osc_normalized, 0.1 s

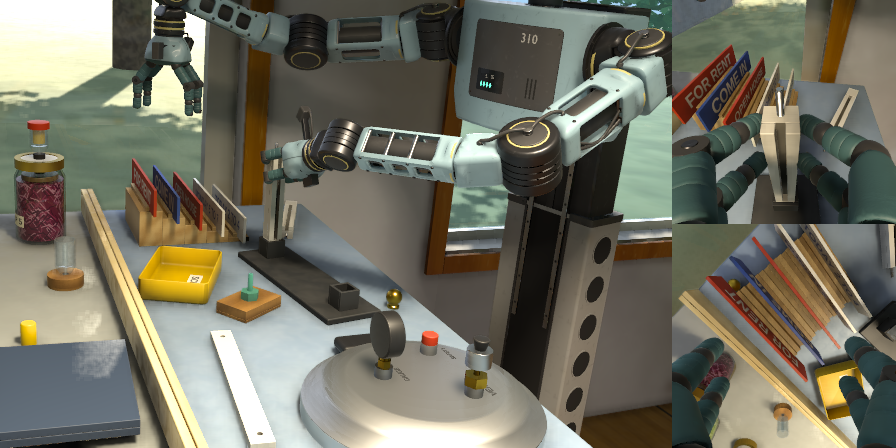R 540 -500 266, 0 0 -100, -57 82 0, 95, tips 19 -55 131, 19 56 132, -19 56 132, -19 -56 132. L 435 -254 184, -8 -91 -41, -99 10 -3, 23, tips 18 17 131, 19 -22 131, -19 -21 131, -19 18 131. Base. Camera 1293 965 556, -61 -74 -30, -78 61 8

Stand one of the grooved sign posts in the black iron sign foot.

[0.000, 0.000, 0.000, 0.001, 0.001, -0.055, -0.40, 0.000, 0.029, 0.000, 0.000, -0.025, 0.000, 0.000, -0.028, 0.000, 0.000, 0.025, 0.000, 0.000, 0.006, 0.012, 0.000, 0.000, 0.000, 0.43, -0.001, 0.033, 0.001, 0.000, -0.029, 0.001, 0.000, -0.029, 0.001, 0.000, 0.033, 0.001, 0.000, 0.000, 0.000]
